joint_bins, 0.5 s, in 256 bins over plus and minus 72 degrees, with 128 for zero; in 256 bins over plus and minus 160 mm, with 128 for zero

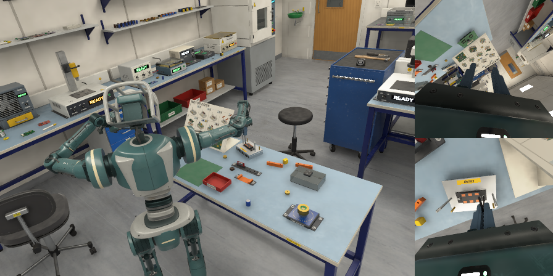R joints 62 67 -49 42 72 -92 44, 429 -669 906, 0 0 -100, 95 30 0, 3. L joints 78 45 -57 115 79 -60 -37, 501 55 1140, 49 -68 -55, 76 3 65, 36. Torso joints 388. Base. Camera -1157 7 1883, 84 -22 -50, -32 -94 -12

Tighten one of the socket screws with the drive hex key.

129 128 128 127 128 128 165 1 128 128 128 128 128 128 128 83 128 128 128 128
